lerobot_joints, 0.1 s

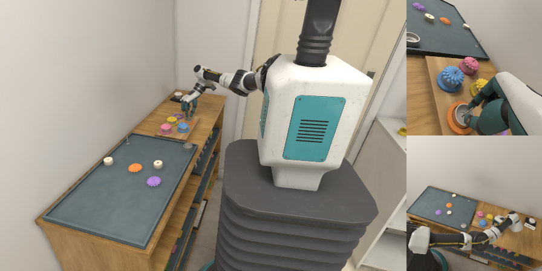R joints 27 61 42 97 -86 -80, 378 -616 67, 4 16 -99, 78 62 14, 4, tips 14 31 125, 16 56 127, 6 43 73, -10 41 65, -21 39 58. Torso joints 358. Base. Camera 171 539 650, 9 -85 -52, -99 -13 4
{"j1.pos": 27.3, "j2.pos": 61.4, "j3.pos": 42.2, "j4.pos": 97.4, "j5.pos": -85.6, "j6.pos": -80.1, "grip.pos": 4, "thumb_x.pos": 14.4, "thumb_y.pos": 30.9, "thumb_z.pos": 124.7, "index_x.pos": 16.2, "index_y.pos": 55.7, "index_z.pos": 126.7, "middle_x.pos": 6.5, "middle_y.pos": 43.4, "middle_z.pos": 72.6, "ring_x.pos": -9.7, "ring_y.pos": 40.6, "ring_z.pos": 64.7, "little_x.pos": -20.9, "little_y.pos": 39.2, "little_z.pos": 58.2, "t1.pos": 357.6, "forward.pos": 0.0, "left.pos": 0.0, "turn_left.pos": 0.0}

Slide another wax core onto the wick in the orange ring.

{"j1.pos": 27.3, "j2.pos": 61.4, "j3.pos": 42.2, "j4.pos": 97.4, "j5.pos": -85.6, "j6.pos": -80.1, "grip.pos": 9, "thumb_x.pos": 14.4, "thumb_y.pos": 31.9, "thumb_z.pos": 124.7, "index_x.pos": 15.2, "index_y.pos": 61.7, "index_z.pos": 125.7, "middle_x.pos": 6.5, "middle_y.pos": 43.4, "middle_z.pos": 73.5, "ring_x.pos": -9.7, "ring_y.pos": 40.6, "ring_z.pos": 65.5, "little_x.pos": -20.9, "little_y.pos": 39.2, "little_z.pos": 59.1, "t1.pos": 357.6, "forward.pos": 0.0, "left.pos": 0.2, "turn_left.pos": 0.0}
